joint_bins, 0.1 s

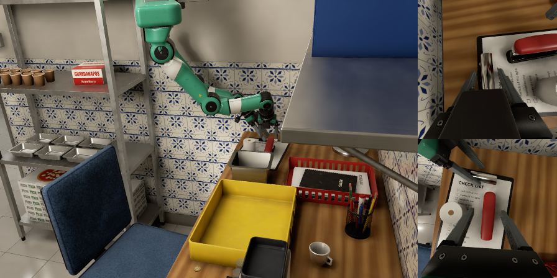R joints 9 31 67 -154 89 -70, 469 -166 93, 21 41 -89, 89 -45 0, 62. L joints -23 29 50 9 -43 -14, 495 -32 30, 51 -32 -80, -54 -84 0, 50. Torso joints 334. Base. Camera -71 -1804 854, 14 90 -41, 98 -17 -5

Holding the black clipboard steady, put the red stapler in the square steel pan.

129 129 120 128 122 125 198 128 128 126 128 130 127 32 128 128 128 128
